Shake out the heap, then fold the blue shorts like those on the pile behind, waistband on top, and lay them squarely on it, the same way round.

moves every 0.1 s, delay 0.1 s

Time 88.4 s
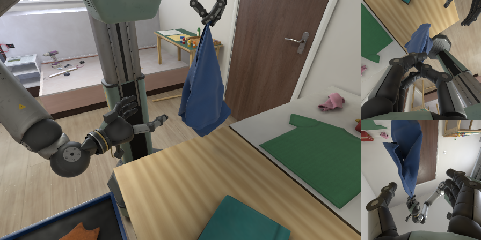C537 R471585369558500582418501558105t500438645i523561647m500560647r477560647e379524354 L514529397500600500401500514000t500497640i523504641m500483649r477504642e530426469

hold
hold
hold
hold
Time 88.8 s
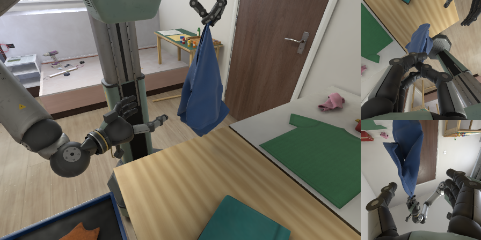C537 R471585369558500582418501558105t500438645i523561647m500560647r477560647e379524354 L514529397500600500401500514000t500497640i523504641m500483649r477504642e530426469

hold
hold
hold
hold
hold
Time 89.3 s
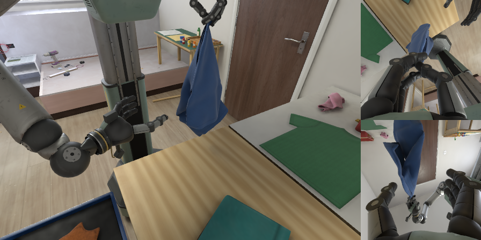C537 R471585369558500582418501558105t500438645i523561647m500560647r477560647e379524354 L514529397500600500401500514000t500497640i523504641m500483649r477504642e530426469

hold
hold
hold
hold
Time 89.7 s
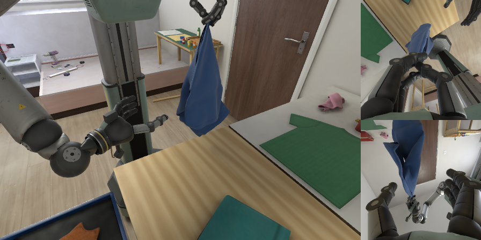C537 R471585369558500582418501558105t500438645i523561647m500560647r477560647e379524354 L514529397500600500401500514000t500497640i523504641m500483649r477504642e530426469

hold
hold
hold
hold
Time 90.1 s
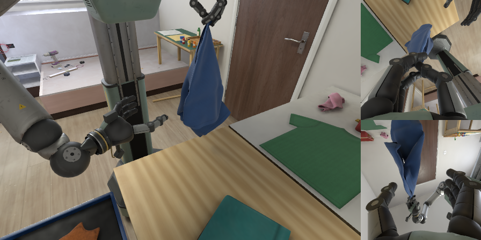C537 R471585369558500582418501558105t500438645i523561647m500560647r477560647e379524354 L514529397500600500401500514000t500497640i523504641m500483649r477504642e530426469

hold
hold
hold
hold
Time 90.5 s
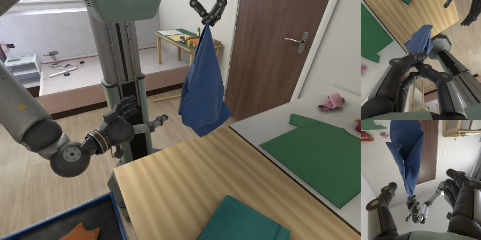C537 R471585369558500582418501558105t500438645i523561647m500560647r477560647e379524354 L514529397500600500401500514000t500497640i523504641m500483649r477504642e530426469

hold
hold
hold
hold
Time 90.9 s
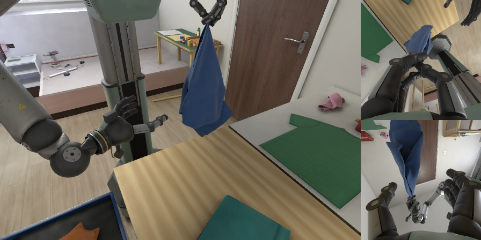C537 R471585369558500582418501558105t500438645i523561647m500560647r477560647e379524354 L514529397500600500401500514000t500497640i523504641m500483649r477504642e530426469

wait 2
R501501506500501501500
R501504511499502501500t500501500i500499500
R502507516499503501500
R503509520499504501500i500501500
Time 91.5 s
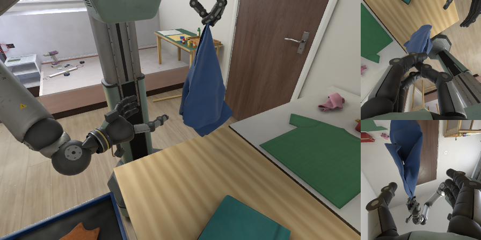C537 R471586371559501581419500559105t500438645i523560647m500560647r477560647e379523354 L514529397500600500401500514000t500497640i523504641m500483649r477504642e530426469

R503511523499505501500i500499500m500499500r500499500
R504511524498506502500t500501500
R506510523498506502500t500503500i500498500m500498500r500498500
R507509522498505501500t500501500r500499500
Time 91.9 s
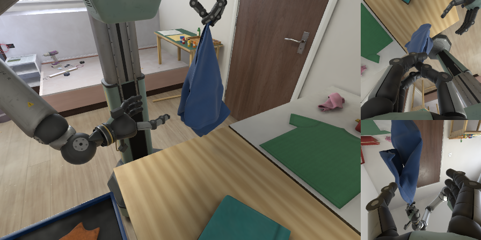C537 R473591379564503576424500564103t500439645i523560647m500560647r477560647e375524355 L514529397500600500401500514000t500497640i523504641m500483649r477504642e530426469

R507508521498505501500t500502500r500499500
R509506520498506502500t500505501i500497501m500497501r500497501
R510504518498506502500t500499500i500499500m500499500r500499500
R511502516498505501500t500503500i500498500m500498500r500498500e502502500
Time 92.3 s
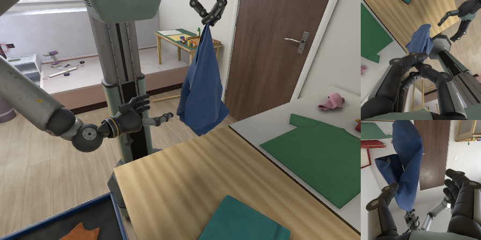C537 R476595388570506571429500571099t500441645i523558647m500558647r477558647e373526357 L514529397500600500401500514000t500497640i523504641m500483649r477504642e530426469

R514501515499504501500t500498500i500501500m500501500r500501500e507502499
R516499514r500501500e510504499
R518499515
R519499516
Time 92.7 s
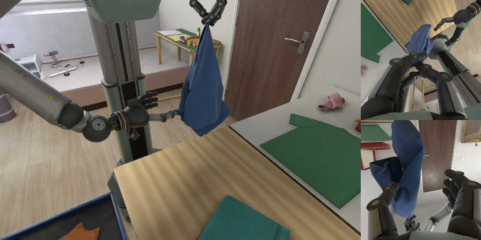C537 R482595394574508566433500575099t500441646i523558647m500558647r477558647e375527357 L514528397500600500401500514000t500497640i523504641m500483649r477504642e530426469

R517498515
R514498512
R510498508499499500500
R506498505499498500500
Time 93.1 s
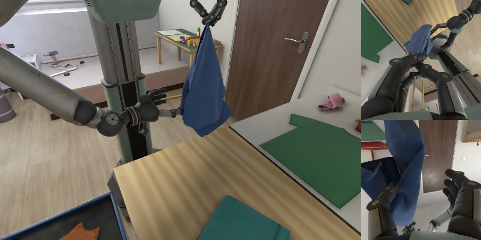C537 R489595400574508567433500574100t500440646i523558647m500558647r477558647e380530356 L514529397500600500401500514000t500497640i523504641m500483649r477504642e530426469

R503497500500497500500
R503496497500496500500
R504494496500495500500
R505493495500495500500
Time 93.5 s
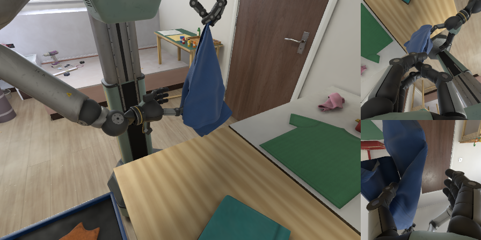C537 R491594400571509570430500571100t500440646i523558647m500558647r477558647e383529356 L514529397500600500401500514000t500497640i523504641m500483649r477504642e530426469

R505492494500495500500 L500499502
R505493494500495500500
R504494495
R503495497500498500500
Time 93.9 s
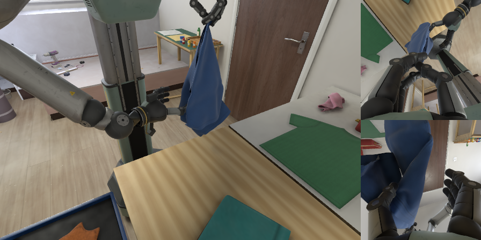C537 R493591397566508575425500566100t500440646i523558647m500558647r477558647e387527354 L514529397500600500401500514000t500497640i523504641m500483649r477504642e530426469

hold
R500499501
hold
R500499501
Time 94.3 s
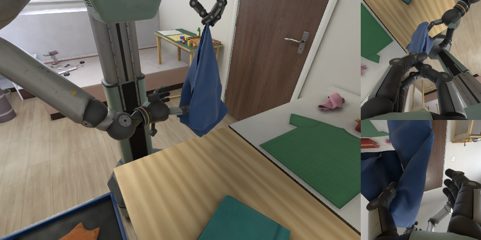C537 R494590396564508576424500564100t500440646i523558647m500558647r477558647e388527354 L514529397500600500401500514000t500497640i523504641m500483649r477504642e530426469

hold
hold
hold
hold
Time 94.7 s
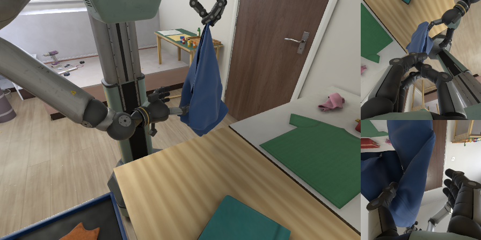C537 R494590396564508576424500564100t500440646i523558647m500558647r477558647e388527354 L514529397500600500401500514000t500497640i523504641m500483649r477504642e530426469

hold
hold
hold
hold
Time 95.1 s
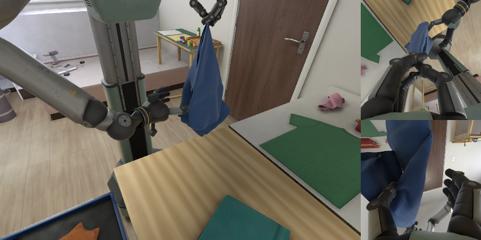C537 R494590396564508576424500564100t500440646i523558647m500558647r477558647e388527354 L514529397500600500401500514000t500497640i523504641m500483649r477504642e530426469

hold
hold
hold
hold
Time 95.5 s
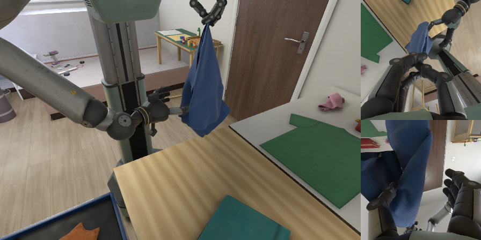C537 R494590396564508576424500564100t500440646i523558647m500558647r477558647e388527354 L514529397500600500401500514000t500497640i523504641m500483649r477504642e530426469

hold
hold
hold
hold
hold
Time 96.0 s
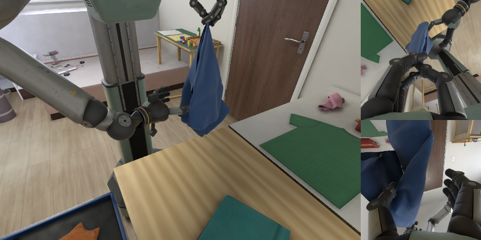C537 R494590396564508576424500564100t500440646i523558647m500558647r477558647e388527354 L514529397500600500401500514000t500497640i523504641m500483649r477504642e530426469

hold
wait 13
R502499499
R504499497
R506498495
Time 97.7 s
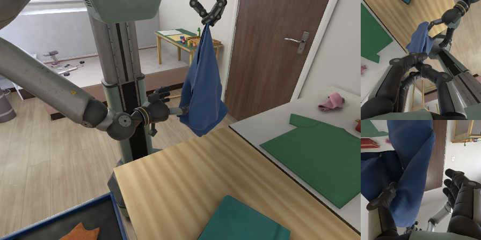C537 R494590395564508576424500565100t500440646i523558647m500558647r477558647e388527354 L514529397500600500401500514000t500497640i523504641m500483649r477504642e530426469

R508497493
R507495494
R505495496
R503494497
